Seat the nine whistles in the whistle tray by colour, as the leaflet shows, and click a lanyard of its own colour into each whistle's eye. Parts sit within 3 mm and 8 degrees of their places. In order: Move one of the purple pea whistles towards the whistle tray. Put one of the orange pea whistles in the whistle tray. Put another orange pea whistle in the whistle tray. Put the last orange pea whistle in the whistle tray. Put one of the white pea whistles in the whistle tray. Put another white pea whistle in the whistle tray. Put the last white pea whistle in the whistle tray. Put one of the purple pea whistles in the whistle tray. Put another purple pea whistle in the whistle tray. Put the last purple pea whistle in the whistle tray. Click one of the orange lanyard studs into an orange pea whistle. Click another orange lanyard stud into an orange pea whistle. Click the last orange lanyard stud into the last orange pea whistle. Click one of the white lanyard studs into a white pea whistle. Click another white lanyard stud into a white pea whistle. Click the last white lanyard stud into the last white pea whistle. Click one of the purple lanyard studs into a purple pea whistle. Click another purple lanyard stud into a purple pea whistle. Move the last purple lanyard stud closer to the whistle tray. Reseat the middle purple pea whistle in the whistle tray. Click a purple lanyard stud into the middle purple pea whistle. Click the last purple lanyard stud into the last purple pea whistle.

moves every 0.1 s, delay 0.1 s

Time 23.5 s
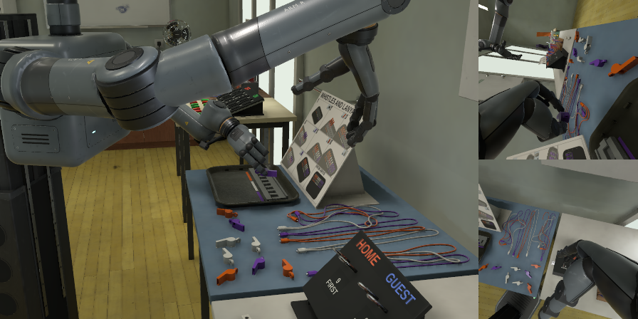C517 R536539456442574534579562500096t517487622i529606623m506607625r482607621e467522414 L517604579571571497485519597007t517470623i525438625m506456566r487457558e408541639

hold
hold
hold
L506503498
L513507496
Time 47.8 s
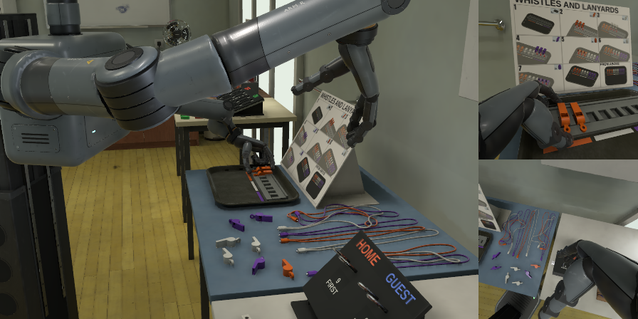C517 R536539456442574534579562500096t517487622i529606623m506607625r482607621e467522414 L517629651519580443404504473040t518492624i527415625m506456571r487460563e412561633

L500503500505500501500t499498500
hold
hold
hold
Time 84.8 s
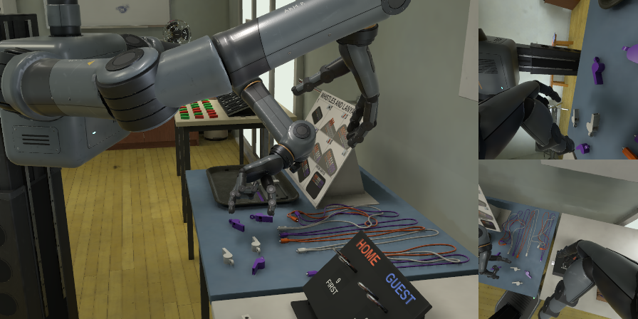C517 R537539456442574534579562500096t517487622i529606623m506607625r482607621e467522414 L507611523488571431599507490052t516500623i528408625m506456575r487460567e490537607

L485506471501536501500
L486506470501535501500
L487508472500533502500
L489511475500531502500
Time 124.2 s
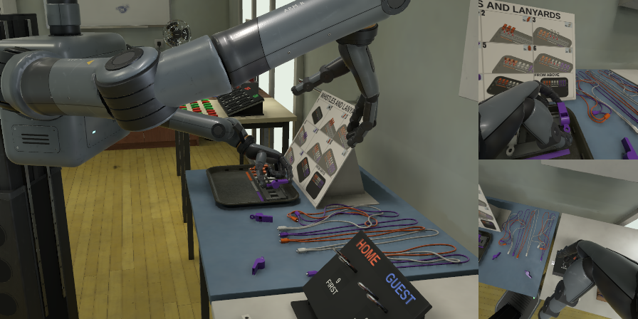C517 R536539456442574534579562500096t517487622i529606623m506607625r482607621e467522414 L527621595519575437404502474039t516491623i527416625m506456571r487460563e407566629

L500517502
L500515502499500501500
L499510501500500501500
L500506500504500501500
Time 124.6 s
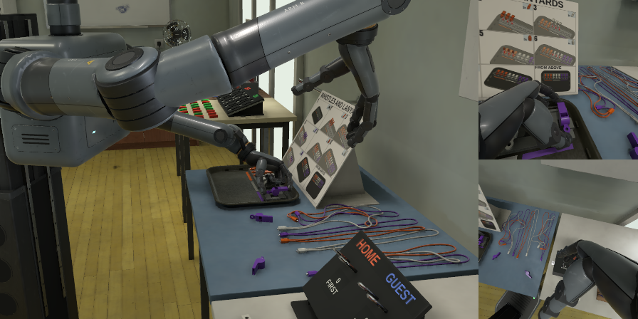C517 R537539456442574534579562500096t517487622i529606623m506607625r482607621e467522414 L527627596517575436403500474039t516491623i527416625m506456571r487460563e409567629

L500503499509500501500
L500503499510500501500
L500503499508500501500
L500503499505500501500
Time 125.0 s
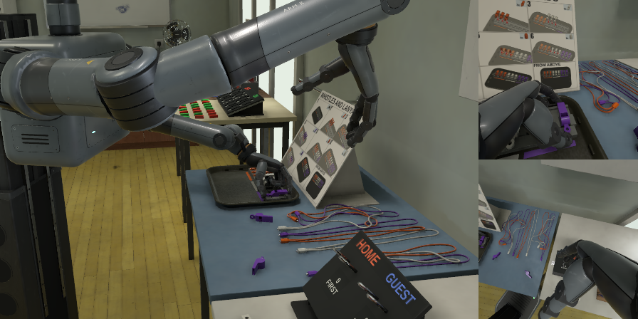C517 R536539456442574534579562500096t517487622i529606623m506607625r482607621e467522414 L527629596516580442403500474039t517491623i527416625m506456571r487460563e408570627

Li500501500
hold
hold
hold
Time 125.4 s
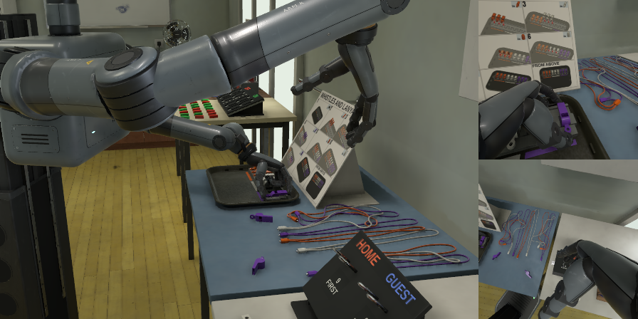C517 R536539456442574534579562500096t517487622i529606623m506607625r482607621e467522414 L526629596515584447403501474039t518492623i527416625m506456571r487460563e408571626

Lt499498500
Lt500499500i500501500
Lt500501500i500499500
Lt500502500i500498500
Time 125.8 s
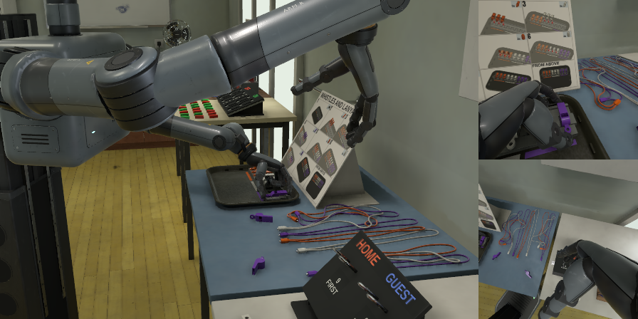C517 R536539456442574534579562500096t517487622i529606623m506607625r482607621e467522414 L526629596515584447403501474040t518492623i527416625m506456571r487460563e408571626

Lt499502500i500497500
L501500500t500503500i501496500
L502496500t500507500i501493500m500500502r500500501
L505490499t499508500m500500503r500500502
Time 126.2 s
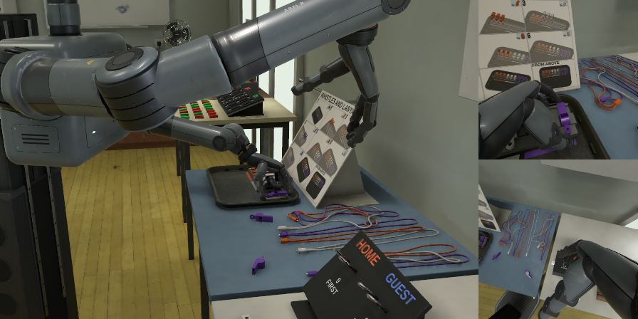C517 R537539456442574534579562500096t517487622i529606623m506607625r482607621e467522414 L527629596515584447403501474045t518496623i527413625m506456571r487460563e408571626

L510480496505502501500t499504500m500500503r500500503
L513472490512504502500m500500502
L513472479520507503500t500498500
L512476468528509503500t500499500m500500501
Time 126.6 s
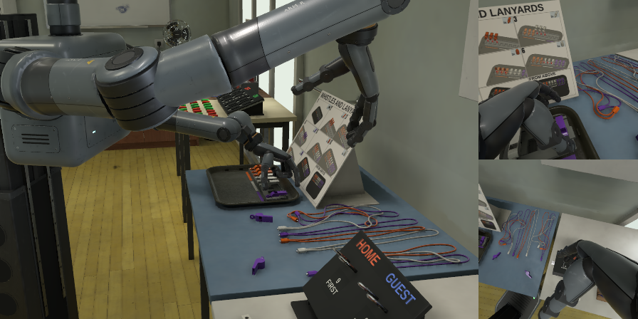C517 R536539456442574534579562500096t517487622i529606623m506607625r482607621e467522414 L531620593511590457402502478053t517501623i528408625m506456574r487460566e412571628

L511483464532510502500
L509489463532510501500
L507494463532509500500
L505497464532509498500
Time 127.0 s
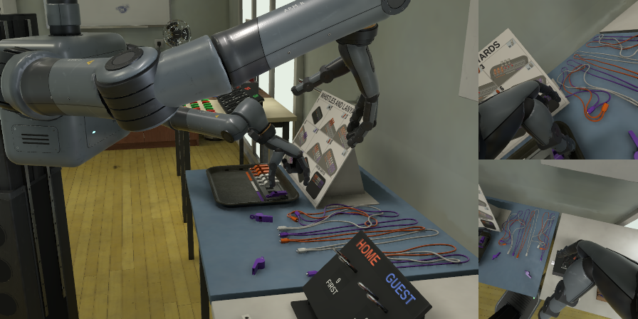C517 R537539456442574534579562500096t517487622i529606623m506607625r482607621e467522414 L536614579505600502400505494052t517500623i528408625m506456575r487460566e430571628

L499500465532509497500
L491502465532509496500
L477505465532509495500
L465508467529508494500
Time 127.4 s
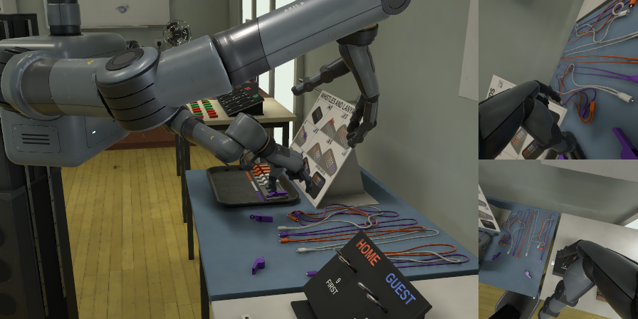C517 R537539456442574534579562500096t517487622i529606623m506607625r482607621e467522414 L535613566512590542401509509052t517500623i528408625m506456575r487460566e450576620

L458511476523506494500
L458513486516504496500e496510491
L469511494509502498500e495505497
L484507499503501500500
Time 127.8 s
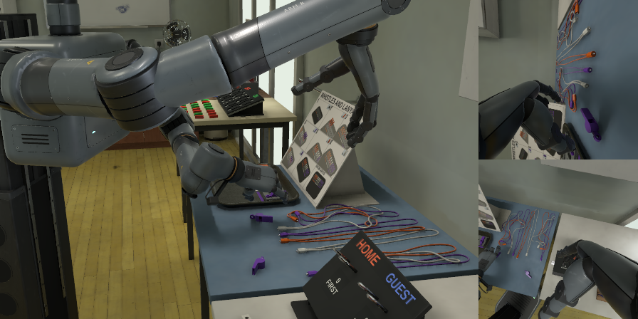C517 R536539456442574534579562500096t517487622i529606623m506607625r482607621e467522414 L519617556524568569403512522052t517500623i528408625m506456575r487460566e453581613

L493505500501500501500
L498502500
hold
hold
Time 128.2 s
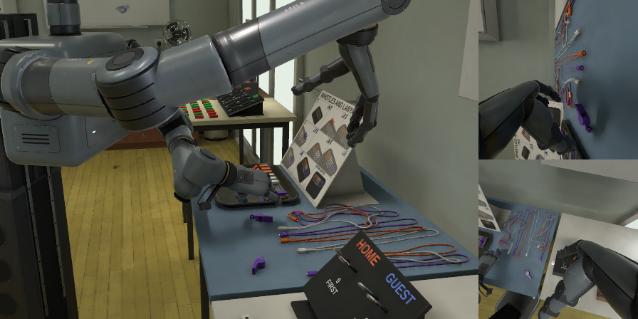C517 R537539456442574534579562500096t517487622i529606623m506607625r482607621e467522414 L515618556525565571403512523052t517500623i528408625m506456575r487460566e451582612

hold
L500504501
L500508501500499500500
L499514502500498500500
L499519502500497500500
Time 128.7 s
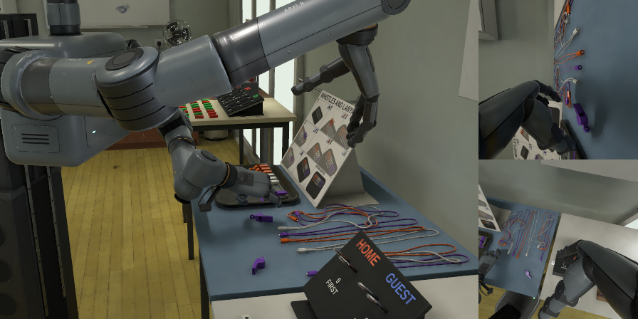C517 R537539456442574534579562500096t517487622i529606623m506607625r482607621e467522414 L515620556524565572403511522052t517500623i528408625m506456575r487460566e451582612

L500519502
L500516501
L500512500500500500500
L500507500
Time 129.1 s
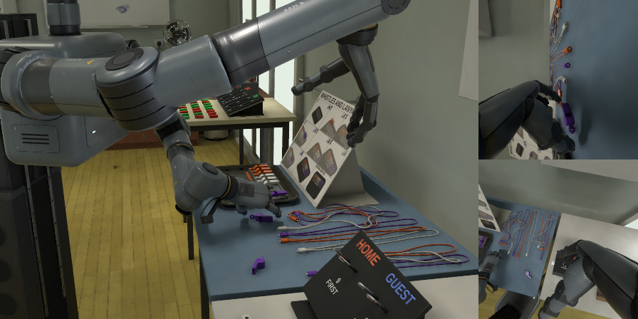C517 R537539456442574534579562500096t517487622i529606623m506607625r482607621e467522414 L514628557522565572403511520052t517500623i528408625m506456575r487460566e450584610

L500503500
L500501500
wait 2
Lt500494500i499506500
Lt500488500i499512500
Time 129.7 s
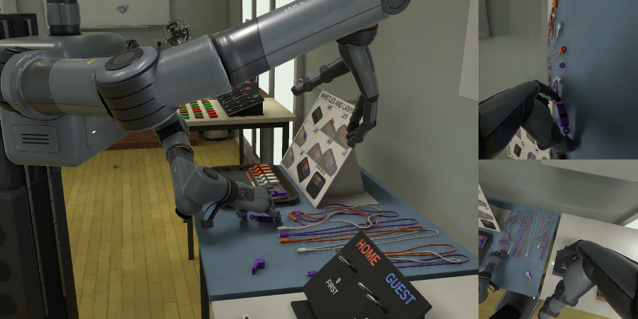C517 R536539456442574534579562500096t517487622i529606623m506607625r482607621e467522414 L514630557522565572403511520052t517500623i528408625m506456575r487460566e449585610

Lt500496500i500503500
Lt500496500i500503500m500500498r500500498
Lt500497500i500502500m500500497
Lr500500498
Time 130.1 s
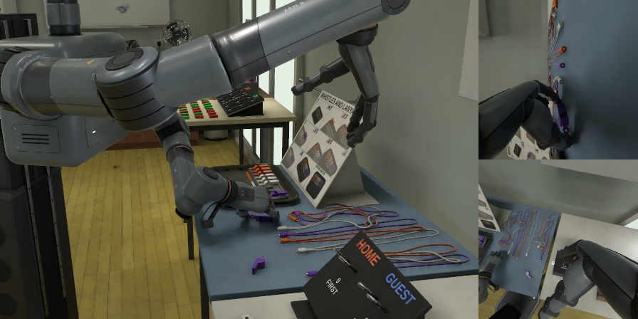C517 R537539456442574534579562500096t517487622i529606623m506607625r482607621e467522414 L514630557522565572403511520042t517493623i527414625m506456574r487460566e449585610

Lr500500498
Lm500500499
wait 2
L503496500
L507491500
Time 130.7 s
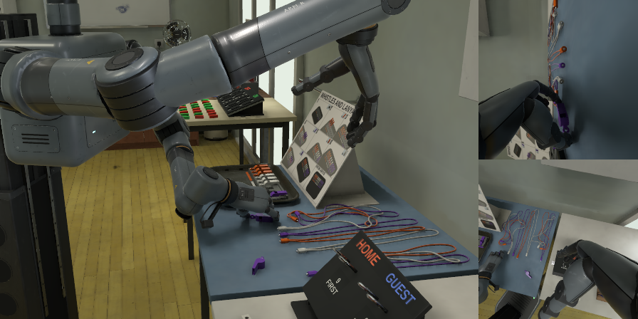C517 R537539456442574534579562500096t517487622i529606623m506607625r482607621e467522414 L514630557522565572403511520040t516492623i527416625m506456571r487460563e449585610

L513483500498499501500
L520476502493498502500e510492505
L531474514484496504500
L537475526475494505500
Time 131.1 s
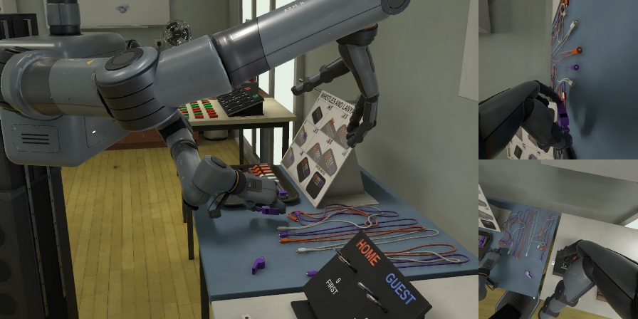C517 R536539456442574534579562500096t517487622i529606623m506607625r482607621e467522414 L519625557521567571402511518040t516492623i527416625m506456571r487460563e452583611

L534481533470493505500
L527488536469493503500
L515494537469493502500
L503496537468492501500
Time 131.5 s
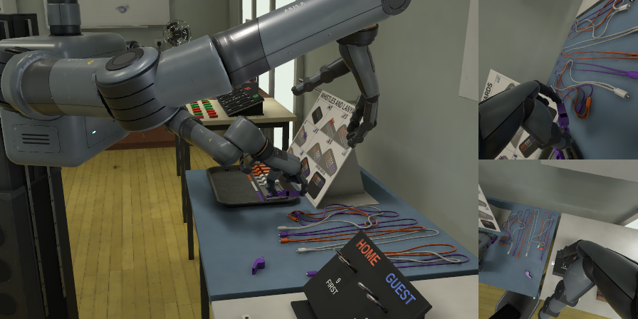C517 R537539456442574534579562500096t517487622i529606623m506607625r482607621e467522414 L533616568510590542400508505040t516492623i527416625m506456571r487460563e447574622

L494498538468492500500
L489499539468492499500
L487501541469491497500
L486503542470491497500
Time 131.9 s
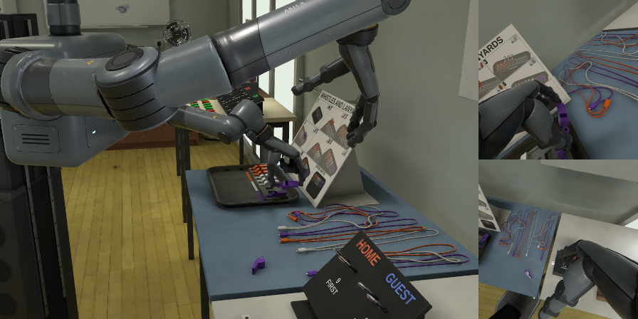C517 R537539456442574534579562500096t517487622i529606623m506607625r482607621e467522414 L534616583506600495401505491040t516492623i527416625m506456571r487460563e426567631

L485508540473492496500
L487512534477493496500e472483503
L490511522485495497500e486487503
L494508512493497498500e493494501
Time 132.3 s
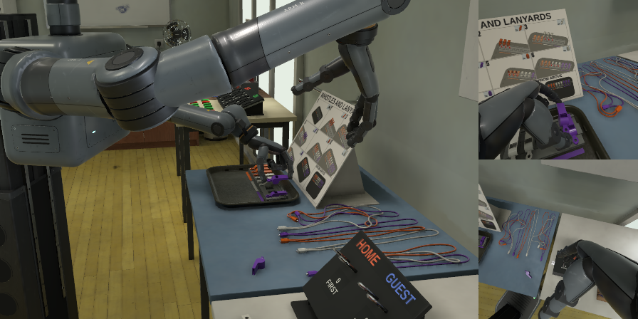C517 R536539456442574534579562500096t517487622i529606623m506607625r482607621e467522414 L527618601515586452403503475040t516492623i527416625m506456571r487460563e408560633

hold
hold
hold
hold
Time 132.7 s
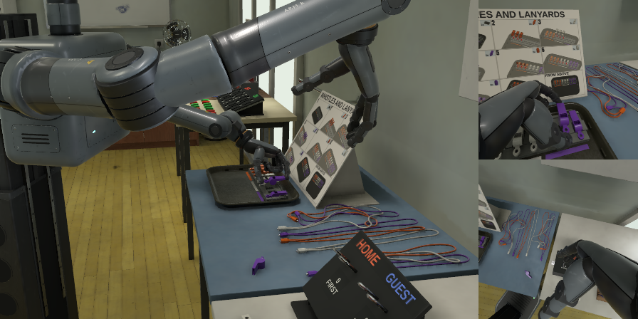C517 R537539456442574534579562500096t517487622i529606623m506607625r482607621e467522414 L525620603518583447404503473040t516492623i527416625m506456571r487460563e407559633

hold
L500504499
L500507499
L500512499499500501500
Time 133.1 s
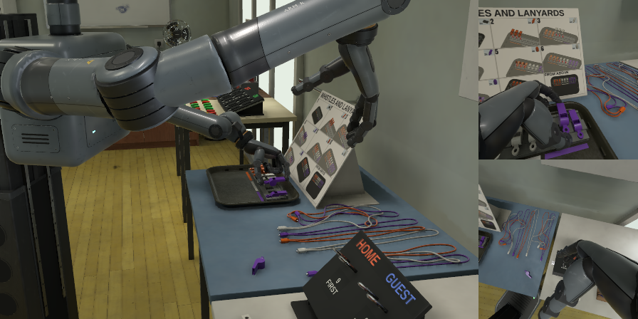C517 R536539456442574534579562500096t517487622i529606623m506607625r482607621e467522414 L525621603518583447404503473040t516492623i527416625m506456571r487460563e407559633

L500515499
L500513500
L500509500501500500500
L500506500505500501500
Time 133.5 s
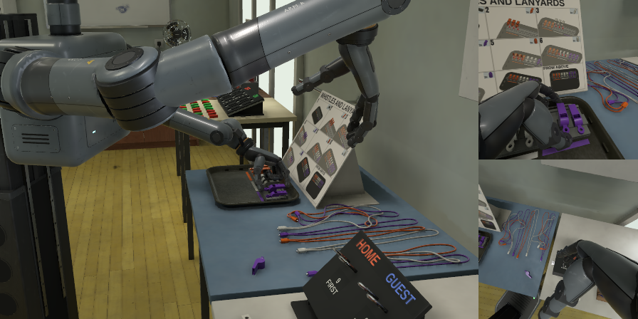C517 R537539456442574534579562500096t517487622i529606623m506607625r482607621e467522414 L525627603517583446404502473040t516492623i527416625m506456571r487460563e408561632

L500504500509500501500
L499503500509500501500
L499503500508500501500
L500503500505500501500
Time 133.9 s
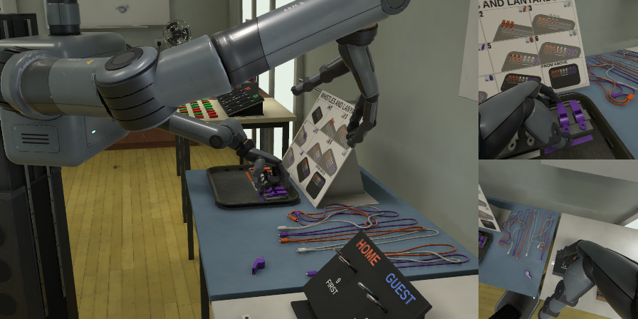C517 R536539456442574534579562500096t517487622i529606623m506607625r482607621e467522414 L525628603516588455404503473040t517492623i527416625m506456571r487460563e407565630

hold
hold
Lt500497500
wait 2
Lt500498500i500501500
L500501500501500500500t499500500i500501500
Lt500501500i500499500
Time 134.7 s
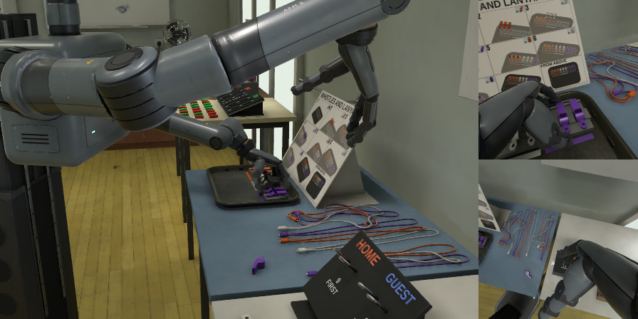C517 R536539456442574534579562500096t517487622i529606623m506607625r482607621e467522414 L525629603515590459404504473040t517493623i527416625m506456571r487460563e407567629

Lt500502500i500498500
Lt500502500i500497500
L501499500t500503500i500497500
L501495500t500506500i501493500m500500501r500500501
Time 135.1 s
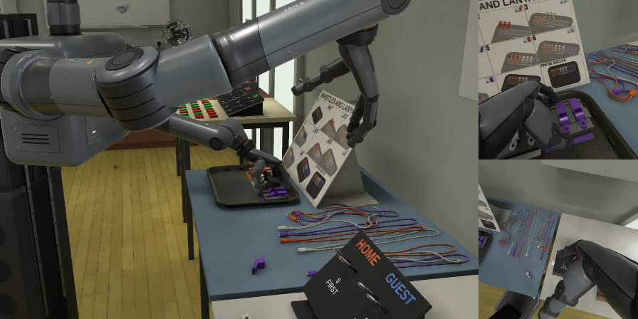C517 R537539456442574534579562500096t517487622i529606623m506607625r482607621e467522414 L525629603515590459404504473043t517495623i527414625m506456571r487460563e407567629

L502489499m500500503r500500503
L504478494502504500500t500503500
L506470487505509501500i500499500
L507471467510516501500m500500501r500500501
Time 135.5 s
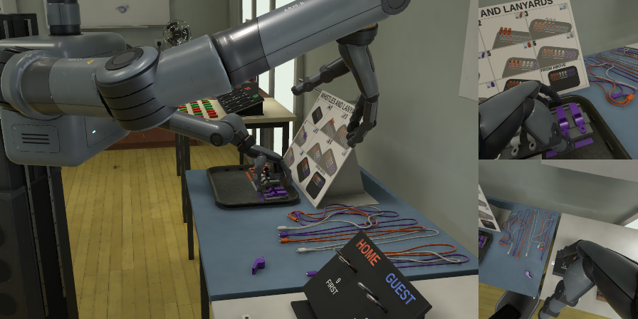C517 R537539456442574534579562500096t517487622i529606623m506607625r482607621e467522414 L526626603514590460403504474051t517500623i528408625m506456573r487460565e408565630

L507477447514523501500m500500501r500500501
L506485439517528499500
L505492438519530497500
L504497440519531494500
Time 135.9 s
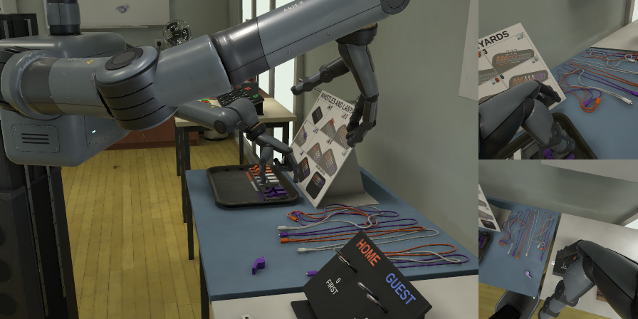C517 R536539456442574534579562500096t517487622i529606623m506607625r482607621e467522414 L529615586504596473400505502051t517500623i528408625m506456575r487460566e422558635

L503498443517531492500
L502499445516530490500
L501500446514530488500
L500500445513531486500
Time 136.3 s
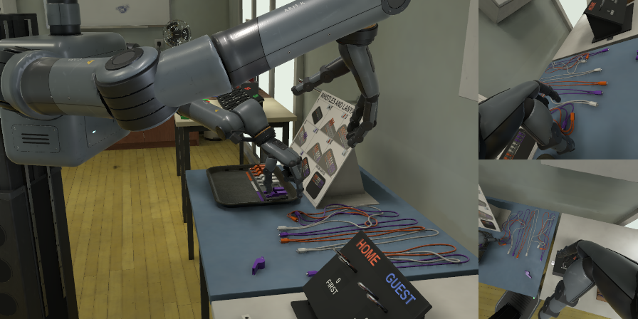C517 R537539456442574534579562500096t517487622i529606623m506607625r482607621e467522414 L531613558509600502416507553051t517500623i528408625m506456575r487460567e441560633

L499500447511530485500
L495501448509530483500
L491501449507530482500
L485501448505530481500
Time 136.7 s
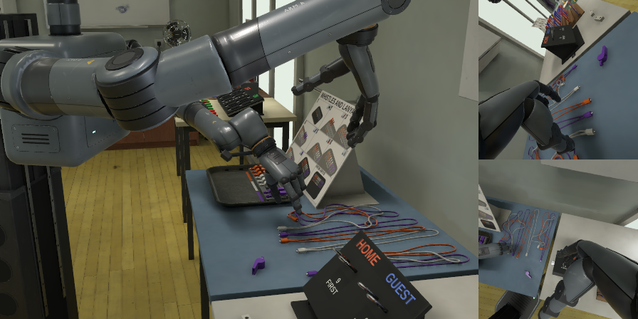C517 R537539456442574534579562500096t517487622i529606623m506607625r482607621e467522414 L531613535535593511451508587051t517500623i528408625m506456575r487460567e454566625

L479501447503530481500
L472502448500529482500
L466504449498527483500
L465508455497523486500
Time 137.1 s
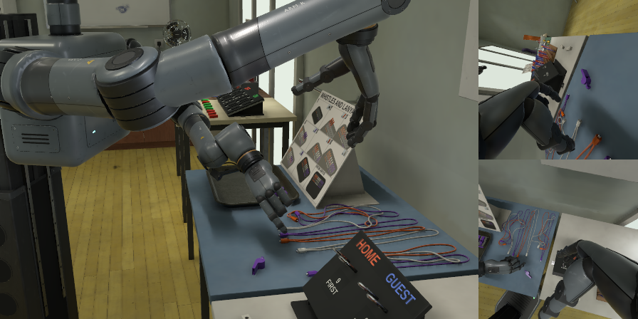C517 R537539456442574534579562500096t517487622i529606623m506607625r482607621e467522414 L525613514559581498490510599051t517500623i528408625m506456575r487460567e458572619

L469511465497517489500
L478511479497511493500
L489509491498505497500
L495506498
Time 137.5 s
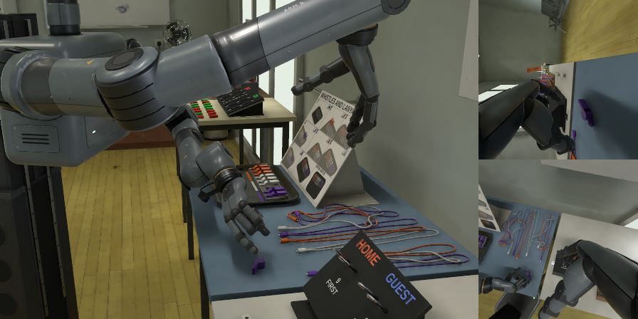C517 R536539456442574534579562500096t517487622i529606623m506607625r482607621e467522414 L512616496570567476523511597051t517500623i528408625m506456575r487460567e456579614

hold
hold
hold
hold
L501503500
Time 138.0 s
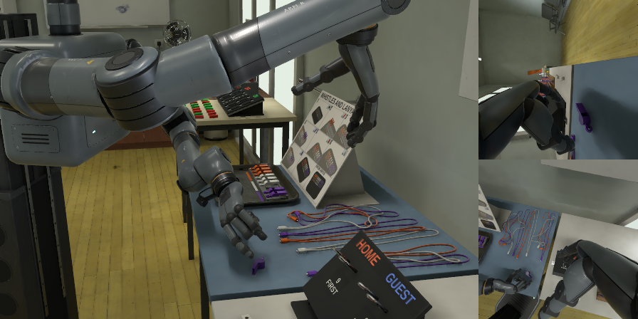C517 R537539456442574534579562500096t517487622i529606623m506607625r482607621e467522414 L510618495570566473525512596051t517500623i528408625m506456575r487460567e454580613

L501507500
L501514501
L501519501501501500500
L501519500
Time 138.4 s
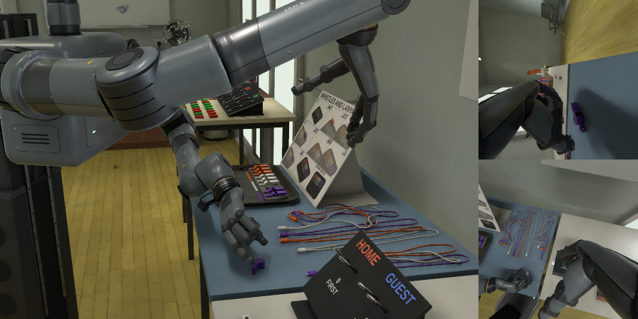C517 R537539456442574534579562500096t517487622i529606623m506607625r482607621e467522414 L510623495570566473526511596051t517500623i528408625m506456575r487460567e453581613

L501516500
L500512500
L500507500500500499500
L500504500
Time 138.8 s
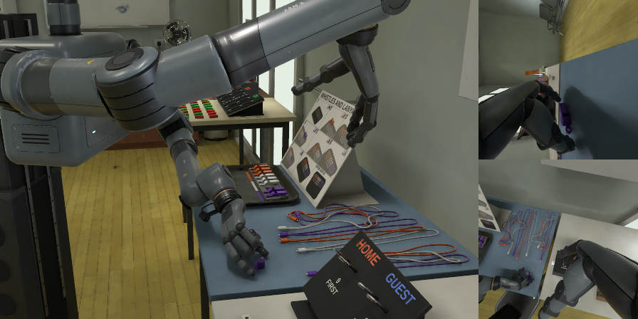C517 R537539456442574534579562500096t517487622i529606623m506607625r482607621e467522414 L510629495570566473526511596051t517500623i528408625m506456575r487460567e452583611

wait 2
Lt500496500i500503500
Lt499491500i499508500
Lt500495500i500501500
Lt500496500i500503500m500500499r500500499
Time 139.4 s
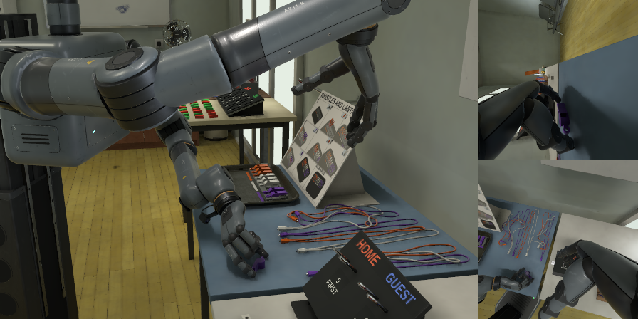C517 R537539456442574534579562500096t517487622i529606623m506607625r482607621e467522414 L511630495571566473526511596047t517496623i527411625m506456575r487460567e451584610

Li500502500m500501500r500500501
Lt500495500i500505500m500500501r500500501
Li500505500m500500501r500500501
Li500505500
Lt500499500i500503500m500500499r500500499
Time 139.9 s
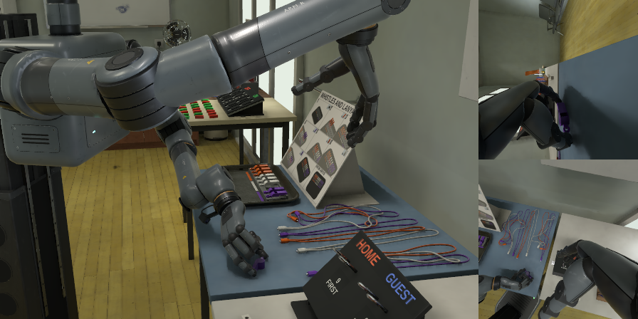C517 R537539456442574534579562500096t517487622i529606623m506607625r482607621e467522414 L511630495571566473526511596039t517491623i527415625m506456575r487460567e451584610

Lm500500498r500500498
Lm500500497r500500497
Lt501498500m500500497r500500497
hold
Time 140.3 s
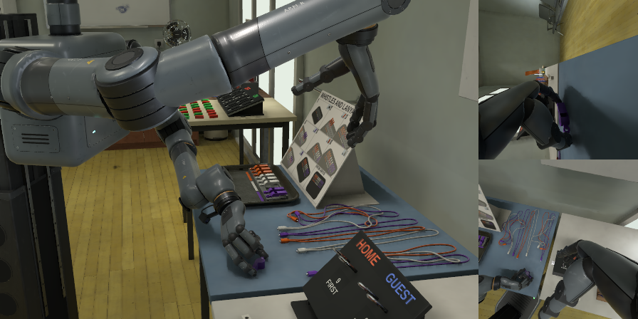C517 R537539456442574534579562500096t517487622i529606623m506607625r482607621e467522414 L511630495571566473526511596039t516492623i527416625m506456573r487460565e451584610

hold
L502495500
L504490500500499501500
L507481501500497502500t500497500i500502500m500500499
L511474505501495504500i500502500
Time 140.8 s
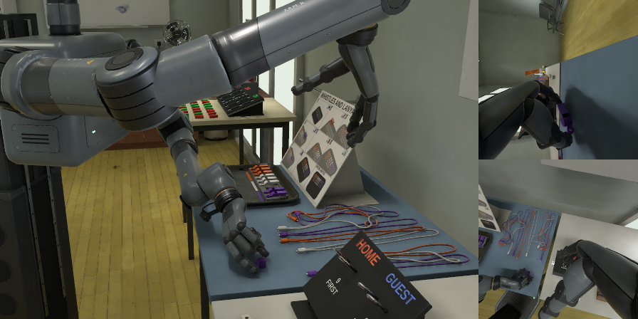C517 R536539456442574534579562500096t517487622i529606623m506607625r482607621e467522414 L511628495570566474526511596037t517490623i527417625m506456572r487460564e452583611

L517472520502489508500i500502500
L524476536503482513500t500501500i500501500m500500504r500500503
L527484547502477517500t500499500i500503500m500500503r500500502
L527491551501475519500i500501500m500500504r500500503
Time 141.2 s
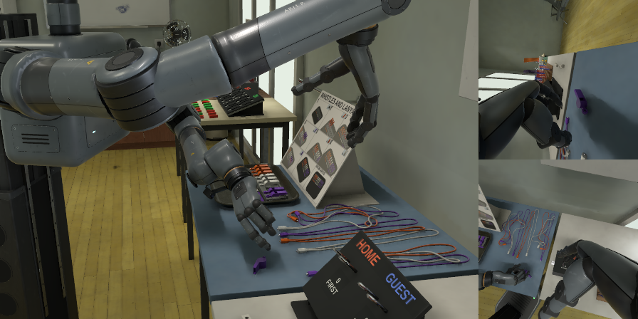C517 R537539456442574534579562500096t517487622i529606623m506607625r482607621e467522414 L519617504565575487508510599035t517489623i527419625m506456571r487460564e457575616

L522496551499474519500t500498500i500503500m500500501r500500501
L518497551497473519500i500499500m500500501
L512498551495472519500
L507499550493472518500i500499500
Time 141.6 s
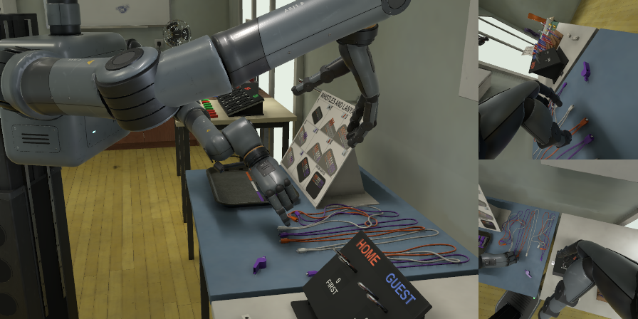C517 R537539456442574534579562500096t517487622i529606623m506607625r482607621e467522414 L527615524545589505472509595033t517488623i526421625m506456575r487460567e456567624

L503500550491472517500
L501499550489473516500
L500499551487473514500
L499500552486472513500
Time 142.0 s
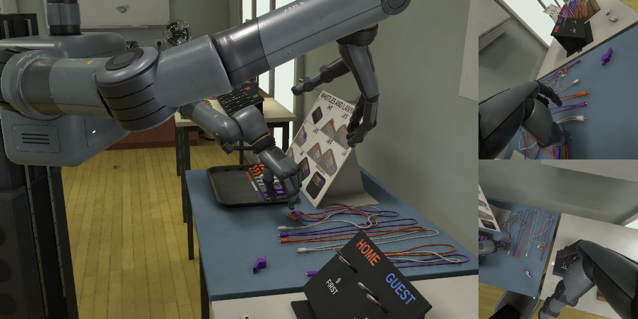C517 R537539456442574534579562500096t517487622i529606623m506607625r482607621e467522414 L529615549513599503429507570033t517487623i527420625m506456575r487460567e446559632

L498501552485472511500
L497501554483473510500
L497501555482473508500
L497501558482472505500
